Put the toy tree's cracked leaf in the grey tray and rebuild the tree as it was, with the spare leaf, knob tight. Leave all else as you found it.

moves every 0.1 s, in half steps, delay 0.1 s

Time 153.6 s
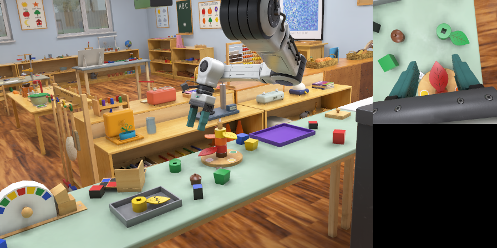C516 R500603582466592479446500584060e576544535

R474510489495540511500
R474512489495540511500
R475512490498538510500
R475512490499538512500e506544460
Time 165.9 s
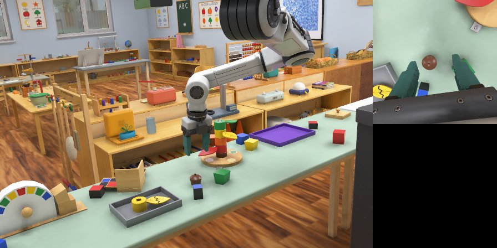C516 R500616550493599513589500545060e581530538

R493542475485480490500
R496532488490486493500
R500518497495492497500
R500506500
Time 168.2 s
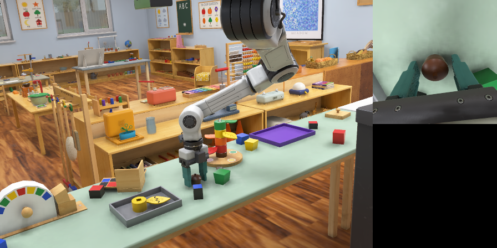C516 R498641544500600500580500559053e570542539

R501500498500500500460
R501500498500500500460
hold
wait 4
R500474500
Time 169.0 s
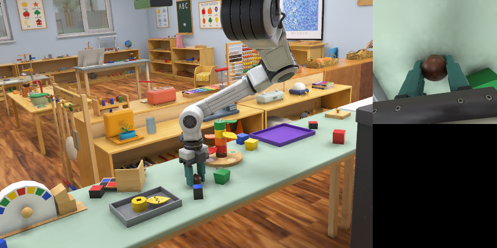C516 R498641544500600500580500559040e570542539

R499446502
R503418507500496500500
R508404513500490500500
R517400529500478500500e528430512
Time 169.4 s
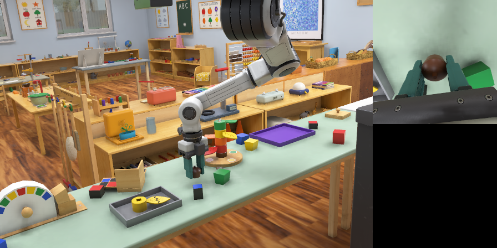C516 R498631544500600500580500560040e572536541

R523408543498470499500e529432508
R528428551498464499500e525436506
R528446554500462500500e523446502
R530460555500460500500
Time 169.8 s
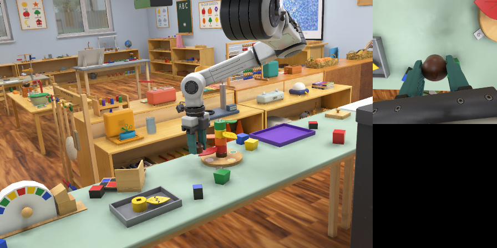C516 R502613552500600500567500575040e578522543

R529466557500460500500
R529470557500460500500
R530472555500462500500
R530472555500462500500
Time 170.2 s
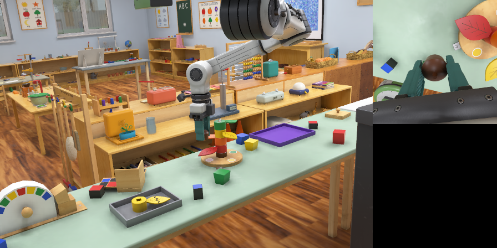C516 R508605564500600500543500590040e581514543

R530470555500460500500
R528470554500460500500
R528470554500460500500
R530470555500460500500
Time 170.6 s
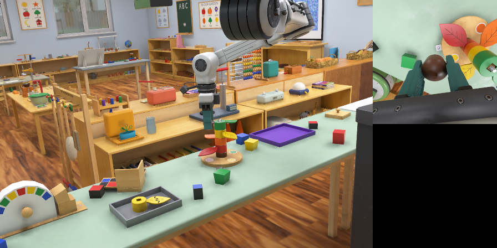C516 R514599575500600500516500599040e583509542

R530472555500460500500
R530474555501462498500
R528478554501462498500
R528486551500462500500
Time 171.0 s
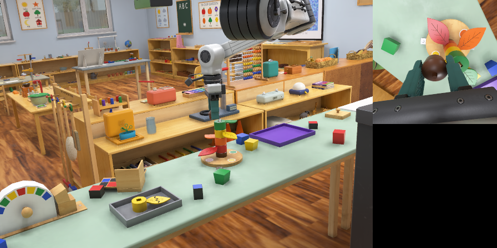C516 R521593587500600500488500599040e584506542

R527498548500464500500
R518516534502474501500
R509526519502486501500
R504522508
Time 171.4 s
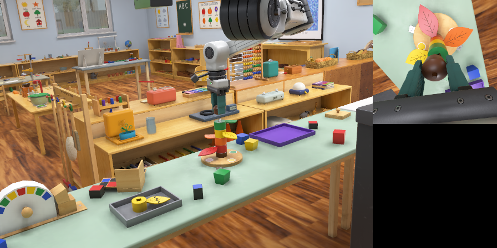C516 R526593596500600500465500593040e582507543

hold
hold
hold
R501506498
R501514498
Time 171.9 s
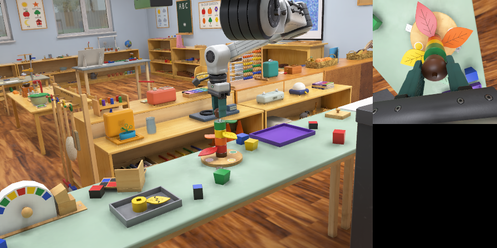C516 R526596597500600500463500593040e582509543

R500516500
R500514500500506500500
R500510500500540500500
R500504497500580500500
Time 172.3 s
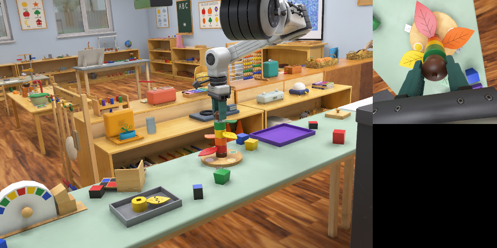C516 R526599597500600500464500593040e581511543

R500504497500602500500
R500504497500606500500
R500504497500606500500
R500504497500608500500
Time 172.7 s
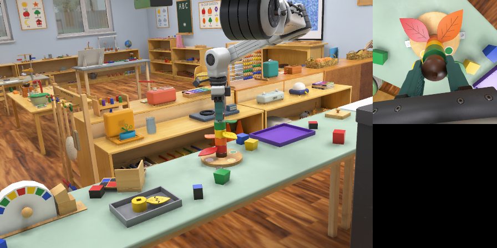C516 R526599597500600500526500596040e581510543

R500504497500608500500e501508498
R500504497500608500500
R500504497500606500500
R500504497500606500500
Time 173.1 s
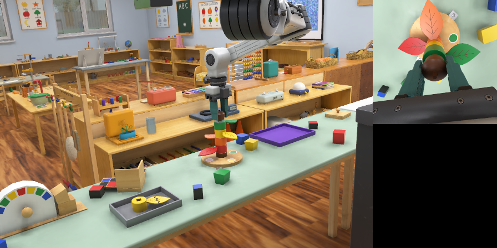C516 R526599597500600500586500552040e581511543

R500504497500608500500
R500504497500608500500
R500504497500608500500
R500504497500608500500
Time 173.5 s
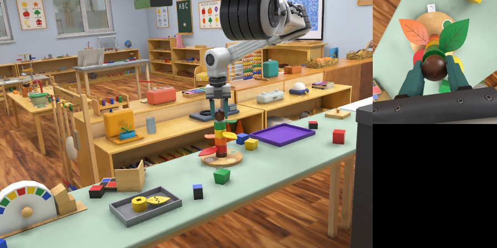C516 R526599597500600500598500479040e581511543

R500504497502606501500
R500504497502606501500
R500504497502608501500
R500504497502608501500
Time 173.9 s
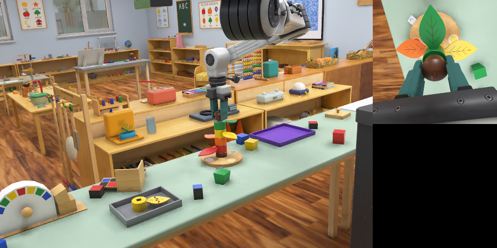C516 R526599597500600500557500418040e581510543

R500504497502608501500
R500504497502608501500
R501504498502606501500
R501504498502600501500e505506496
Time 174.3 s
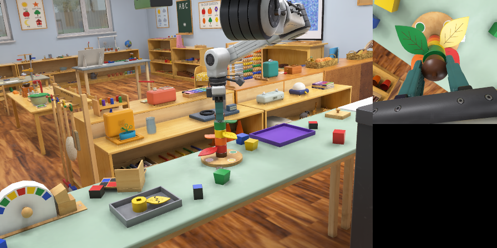C516 R526599597500600500484500401040e581510544

R501498498500566500500
R500492497
R500490497
hold
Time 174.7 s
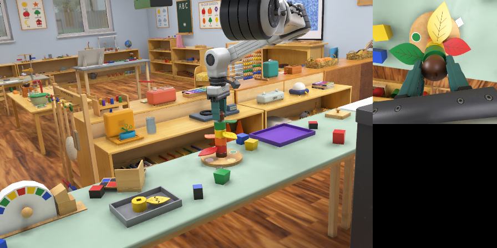C516 R526599597500600500441500419040e581510543

hold
R500490497500502500510
hold
hold
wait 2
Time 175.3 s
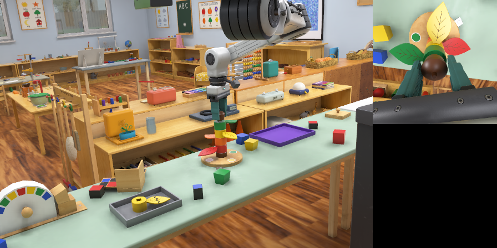C516 R526598597500600500440500420050e581510543

hold
R500500500501474498500
R500500500501430498500
R500500500500398500500
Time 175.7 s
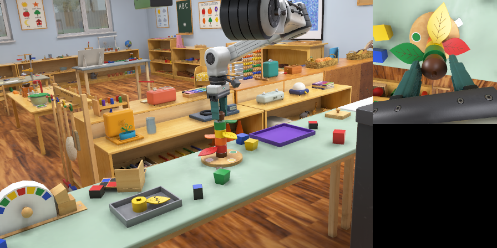C516 R526598597500600500445500416050e581509543

R500500500500386500500
R500500500500384500500
R500500500500384500500
R500500500500384500500
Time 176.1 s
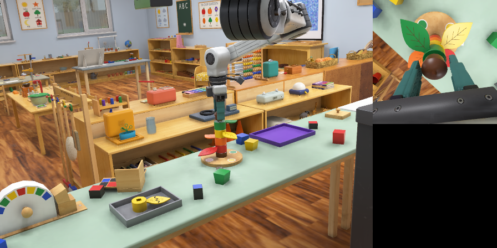C516 R526598597500600500519500402050e581510543

R500500500500384500500
R500500500500384500500
R500500500501382498500
R501500498501382498500
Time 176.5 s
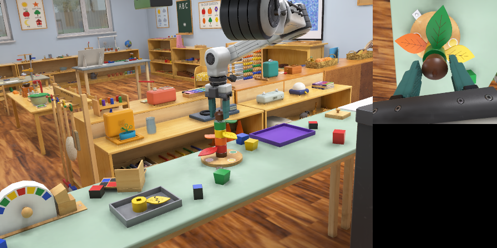C516 R526598597500600500585500448050e581510543

R501500498500384500500
R500500500498384499500
R500500500500384500500
R498500499500384500500
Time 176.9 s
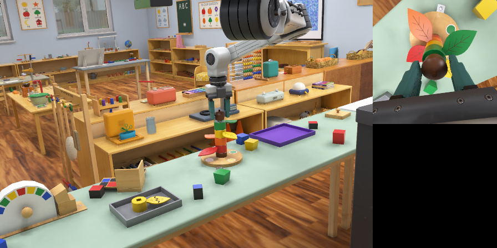C516 R526598597500600500596500528050e581510543

R501500498500384500500
R500500500500384500500
R500500500500384500500
R500500500500384500500
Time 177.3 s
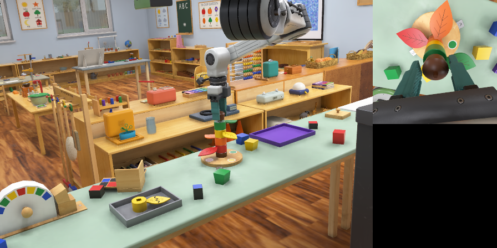C516 R526598597500600500544500590050e581510543

R500500500500382500500
R500500500500384500500
R500500500500384500500
R500500500500384500500
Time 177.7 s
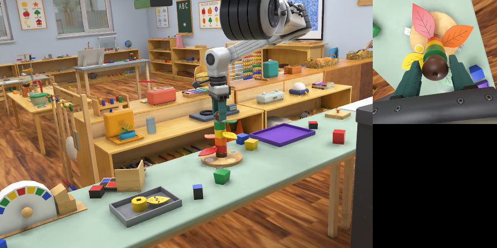C516 R526599597500600500463500593050e581510543

R500500500500384500500
R500500500501384498500
R500500500501384498500
R500500500498382499500
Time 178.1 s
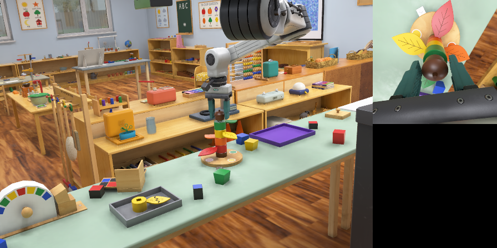C516 R526599597500600500406500535050e581511543

R501500498498382499500
R498500499500408500500
R500500500500454500500
hold
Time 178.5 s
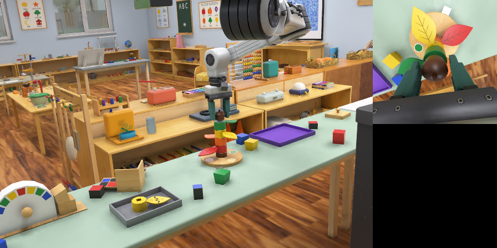C516 R526599597500600500409500459050e581511543

hold
R501498498500500500460
R501498498500500500460
R500498500500500500460
hold
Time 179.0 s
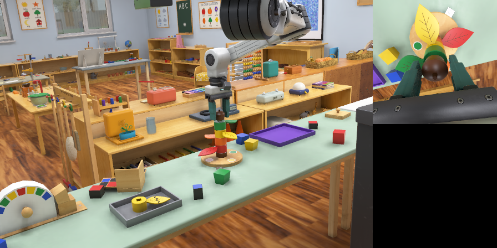C516 R526599597500600500411500454050e581511543

R500500500500500500460
hold
R500500500500524500500
R500500500500564500500e501508498
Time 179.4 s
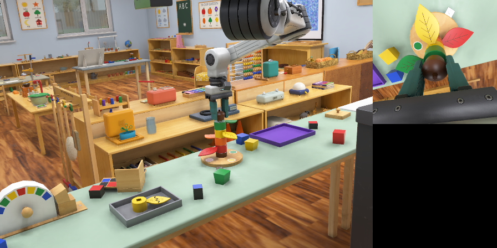C516 R526599597500600500411500454040e581511543

R500500500502596501500
R500500500502608501500
R500500500500608500500
R500500500500608500500
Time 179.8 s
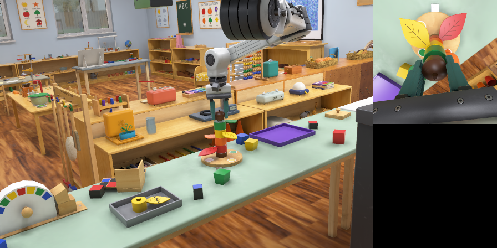C516 R526599597500600500401500511040e581511543

R500500500500608500500
R500500500500610500500
R500500500502610501500
R500500500502610501500
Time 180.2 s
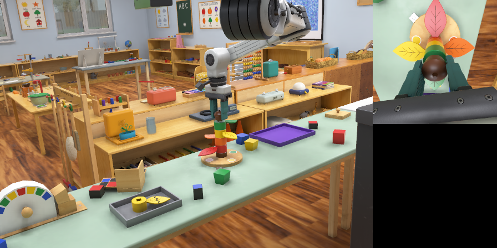C516 R526599597500600500437500577040e581511543

R501500498500608500500
R501500498500608500500
R501500498500608500500
R501500498500610500500
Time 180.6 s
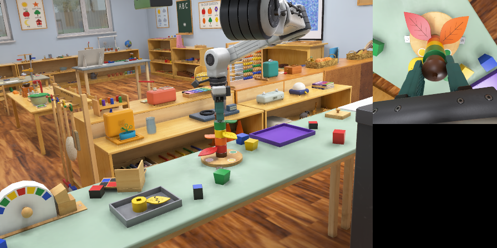C516 R526599597500600500509500600040e581511543

R501500498500610500500
R501500498500610500500
R501500498501608498500e501506498
R501500498501608498500
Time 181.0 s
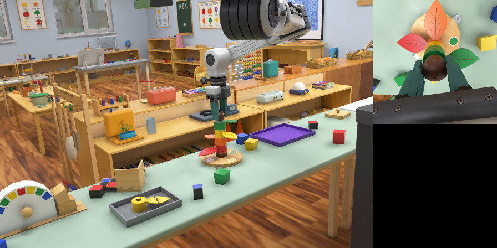C516 R526599597500600499577501564040e581511543

R501500498501610498500
R501500498501610498500
R501500498500608500500
R500500497500608500500
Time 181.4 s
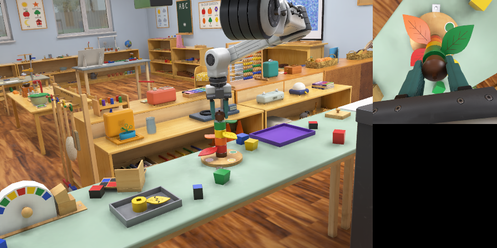C516 R526599597500600500600500492040e581511543

R500500497500610500500
R500500497500610500500
R500500497500608500500
R500500497500608500500
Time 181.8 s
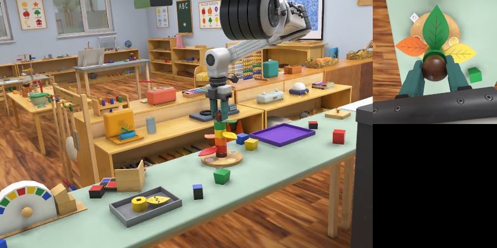C516 R526599597500600500565500424040e581511543

R498500499500608500500
R498500499500610500500
R498500499500610500500
R498500499500608500500
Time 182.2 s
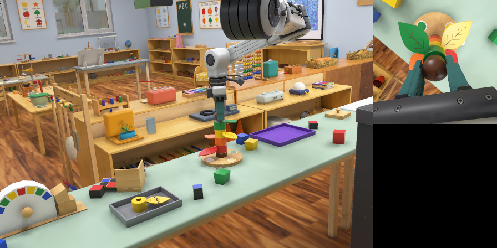C516 R526599597500600500493500400040e581511543

R498500499502586501500
R498500499502544501500
R498500499500512500510
hold
